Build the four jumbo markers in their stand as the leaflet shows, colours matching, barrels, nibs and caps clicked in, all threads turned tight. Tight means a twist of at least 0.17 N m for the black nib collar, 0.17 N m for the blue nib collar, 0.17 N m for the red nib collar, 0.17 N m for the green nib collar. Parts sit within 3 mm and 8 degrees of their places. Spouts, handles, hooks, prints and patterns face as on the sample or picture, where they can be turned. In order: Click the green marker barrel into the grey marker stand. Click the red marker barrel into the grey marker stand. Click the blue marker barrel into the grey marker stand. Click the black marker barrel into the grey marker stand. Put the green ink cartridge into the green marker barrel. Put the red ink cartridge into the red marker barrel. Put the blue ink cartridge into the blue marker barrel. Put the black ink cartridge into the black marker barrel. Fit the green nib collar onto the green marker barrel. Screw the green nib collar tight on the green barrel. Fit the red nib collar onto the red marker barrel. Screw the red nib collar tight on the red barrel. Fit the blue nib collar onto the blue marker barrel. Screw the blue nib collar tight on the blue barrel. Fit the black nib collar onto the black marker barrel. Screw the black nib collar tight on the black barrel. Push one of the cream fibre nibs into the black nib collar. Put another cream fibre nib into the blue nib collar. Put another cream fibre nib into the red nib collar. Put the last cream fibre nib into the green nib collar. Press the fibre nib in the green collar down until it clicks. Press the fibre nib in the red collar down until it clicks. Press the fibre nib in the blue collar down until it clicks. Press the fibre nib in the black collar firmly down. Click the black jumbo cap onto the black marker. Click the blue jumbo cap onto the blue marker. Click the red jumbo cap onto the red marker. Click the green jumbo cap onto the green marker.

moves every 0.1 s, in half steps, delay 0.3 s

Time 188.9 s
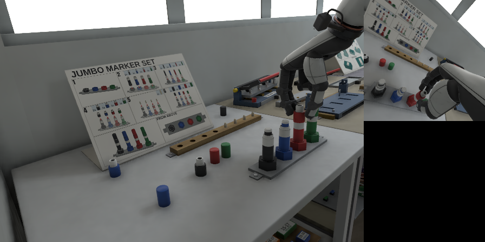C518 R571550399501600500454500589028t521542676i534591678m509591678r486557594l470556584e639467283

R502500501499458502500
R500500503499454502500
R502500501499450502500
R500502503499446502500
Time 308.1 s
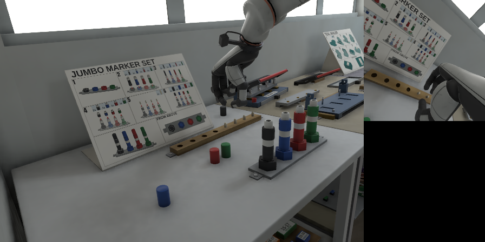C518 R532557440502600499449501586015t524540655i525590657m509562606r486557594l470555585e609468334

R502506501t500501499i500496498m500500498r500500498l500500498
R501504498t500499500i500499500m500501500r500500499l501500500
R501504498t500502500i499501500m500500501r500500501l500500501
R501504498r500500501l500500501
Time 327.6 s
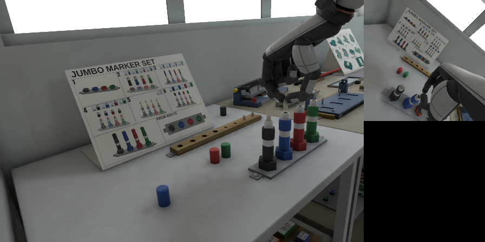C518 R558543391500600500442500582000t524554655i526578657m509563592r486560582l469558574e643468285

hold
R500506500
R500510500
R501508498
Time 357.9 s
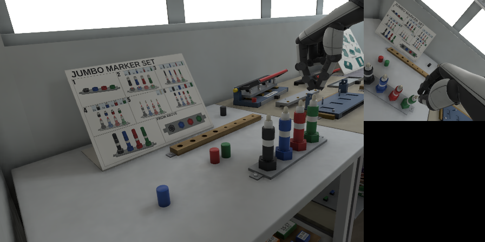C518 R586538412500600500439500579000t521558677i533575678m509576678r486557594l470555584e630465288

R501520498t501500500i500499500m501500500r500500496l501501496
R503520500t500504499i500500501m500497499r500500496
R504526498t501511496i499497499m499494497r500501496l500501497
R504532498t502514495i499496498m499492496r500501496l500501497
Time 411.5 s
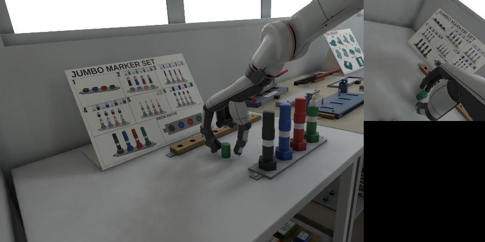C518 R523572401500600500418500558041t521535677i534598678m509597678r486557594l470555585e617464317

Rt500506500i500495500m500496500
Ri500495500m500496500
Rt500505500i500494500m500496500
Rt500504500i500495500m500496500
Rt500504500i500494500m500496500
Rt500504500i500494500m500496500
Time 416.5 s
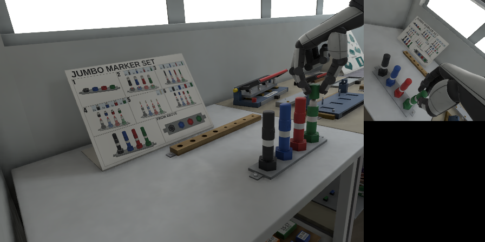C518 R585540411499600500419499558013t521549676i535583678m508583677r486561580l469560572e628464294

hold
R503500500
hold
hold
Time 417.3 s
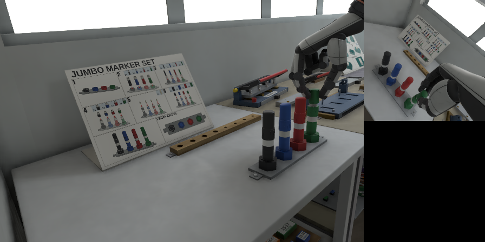C518 R585543411499600500419499558013t521549676i534584678m508583677r486561580l469560572e628464294

R503520500499500502500
R503526500
R504532498t505534486i497482493m500485493
R502540497
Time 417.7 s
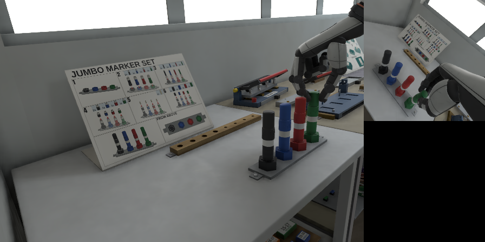C518 R585545411498600501419498558013t521548676i534583678m508583677r486561580l469560572e628464295

R502540497
R502540497497498498500
hold
hold
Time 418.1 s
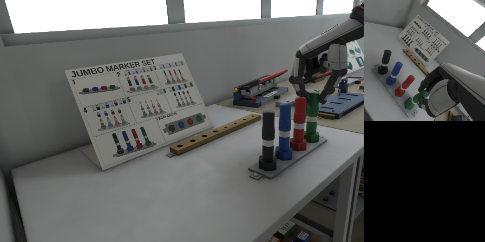C518 R585545411497600501419497558013t521548675i535583677m508583676r486561580l469560572e627464295

R503526500
R501516498
R500508500
R500502500
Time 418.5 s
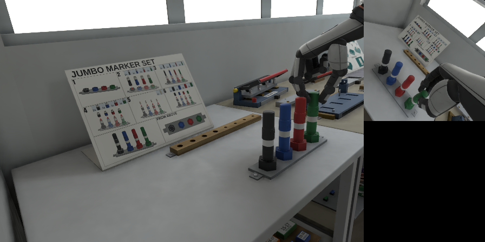C518 R585545411497600501418497558013t521549675i535583677m508583676r486561580l469560572e627464295

R500500500
hold
hold
Rt502518495i498491497m500492497
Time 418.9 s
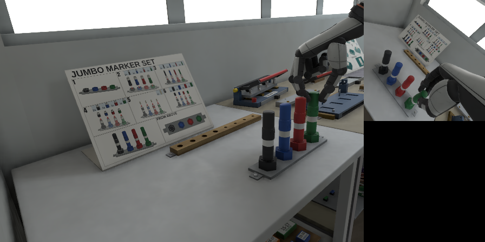C518 R585545411498600500418498558013t521548675i535583678m508583677r486561580l469560572e627464295

Rt499500500i500499500m500499500
Rt500499500i500501500m500501500
Rt500499500i500502500m500502500
Rt500499500i500502500m500502500
Rt500498500i500503500m500503500
Rt500494500i500508500m500508501r500500504l501498504
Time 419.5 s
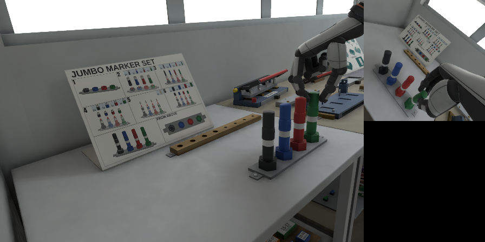C518 R585545411498600500418498557018t521546676i535585678m508585677r486561580l469560572e627464295

Ri499508500m500509501r500498505l500498504
Ri499504500m500505500r500495506l501497508
Ri499501500m500501500r500498507l500499505
Rr500500506l500501504
Rr500501505l501500502
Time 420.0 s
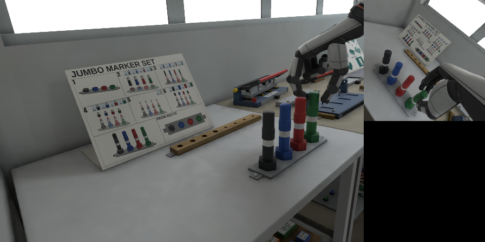C518 R585545411498600500418498557032t521540676i534593678m508594678r486559584l469558576e627464295

Rr500500503l501500502
Rr500500503
Rl500499502
R501494498t500493500i500507500m500507500
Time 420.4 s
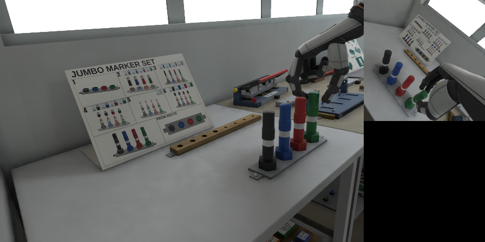C518 R585545411498600500418498557033t521539676i534594678m508594678r486557592l469557582e627464295

R501482498t500488500i500512500m500513500
R502462501t500484500i500516500m500516500l501499501
R502442501t500483500i500517500m500516500
R514424505t500483500i500517500m500516500
R530410513t501483500i500517500m500517500
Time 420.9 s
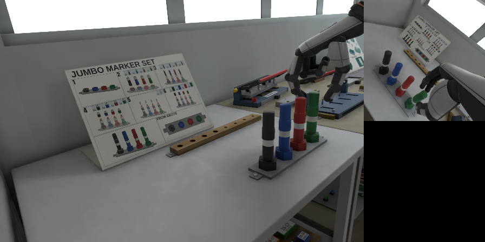C518 R585542411498600500418498557052t521530676i534603678m509604678r486557594l469556584e627464294

R544412518t501483500i500516500m500517500
R553428523t500483500i500515500m500517500
R550450520t500483500i500516500m500516500
R536474515t500485499i500510500m500515500
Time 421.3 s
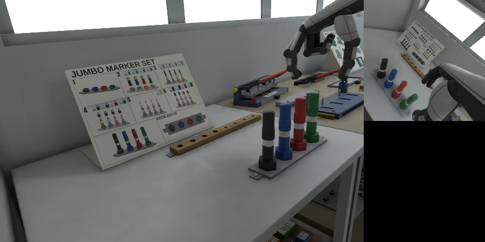C518 R588527412498600500418498557091t521511676i534624678m509623678r486557594l470555585e627464294

R521490508i500505499m500509500
Ri500504499
hold
hold
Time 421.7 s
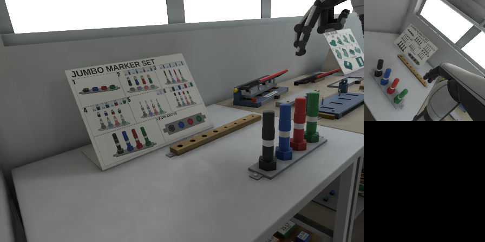C518 R599515416498600500418498558136t521486676i534645678m509647678r486557594l470555585e626463299

hold
hold
hold
hold
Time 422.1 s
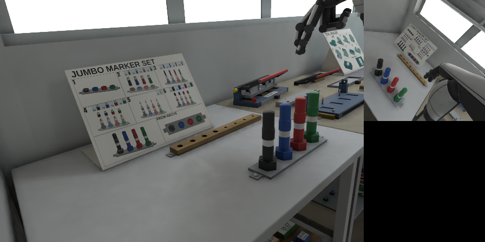C518 R599515416498600500418498558136t521484675i534649677m509649678r486557594l470555585e626463299

hold
hold
hold
hold
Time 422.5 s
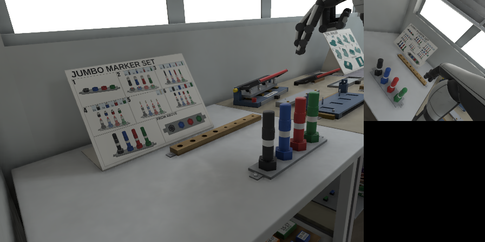C518 R599515416498600500418499558136t521484675i534649677m509649678r486557594l470555585e626463300

done
